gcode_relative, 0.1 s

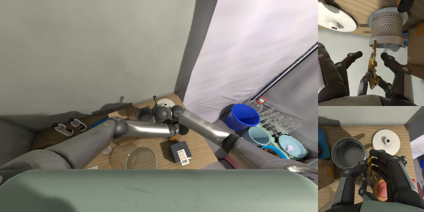R 546 14 214, 61 11 -78, 33 -93 13, 0, tips 0 -7 144, 23 5 146, 0 7 146, -23 6 145. L 524 -8 152, 64 54 -54, -63 77 2, 45, tips 0 34 145, 23 -103 129, 0 -29 146, -23 -103 129. Base. Head 0 54. Camera 127 -1 849, 58 0 -82, 0 -100 0

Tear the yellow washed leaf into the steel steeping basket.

T1 G91 G1 X-1.0 Y0.5 Z-0.3 A-0.1 B-0.6 C-0.6 S0.0
T2 G91 G1 X-0.6 Y-0.5 Z-0.3 A0.4 B0.2 C0.7 S35.2
T2 M100 (thumb) 0.0 4.0 1.9
T2 M100 (index) 0.0 -2.0 -2.0
T2 M100 (middle) 0.0 -13.8 3.8
T2 M100 (ring) 0.0 -3.2 -2.1
